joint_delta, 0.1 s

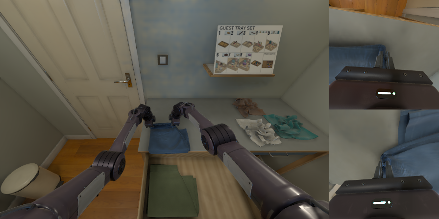R joints 63 -7 -14 8 -31 -55 -54, 693 -58 836, 16 18 -97, -98 -7 -17, 8. L joints 43 -4 -4 42 -26 -71 -55, 677 96 838, 19 -16 -97, 98 7 18, 8. Torso joints 799. Base. Head 0 43. Camera 141 0 1515, 73 0 -69, 0 -100 0

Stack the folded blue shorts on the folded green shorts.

R477512478548457493550520 L505500492492509502502520 B500500500
